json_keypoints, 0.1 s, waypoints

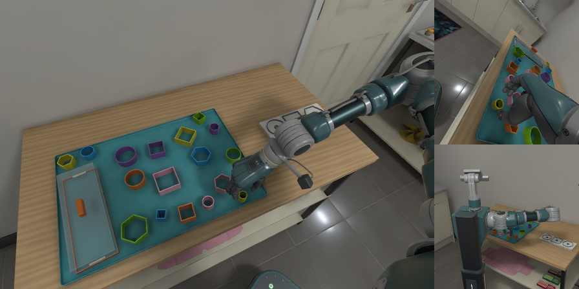R 395 -130 885, 1 -1 -100, 52 85 0, 40, tips 15 19 124, 24 74 125, 6 74 125, -10 40 66, -21 39 60. Base. Camera 289 151 1493, 36 -47 -80, -77 -64 3
{"arm": {"points": [394.4, -129.5, 1005.2, 379.5, -155.9, 885.3, 410.9, -104.7, 885.2], "thumb": [15.1, 19.2, 124.1], "index": [23.9, 74.5, 125.3], "middle": [6.0, 74.0, 125.3], "ring": [-9.6, 40.2, 66.0], "little": [-20.7, 39.1, 59.6]}, "base": [0.0, 0.0, 0.000]}

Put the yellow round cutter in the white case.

{"arm": {"points": [394.7, -131.0, 980.0, 379.1, -157.3, 860.2, 411.0, -106.4, 859.9], "thumb": [15.3, 18.9, 124.1], "index": [23.8, 74.4, 124.6], "middle": [6.0, 74.2, 125.4], "ring": [-9.8, 40.0, 66.1], "little": [-21.3, 39.1, 59.6]}, "base": [-0.2, 0.4, -0.001]}
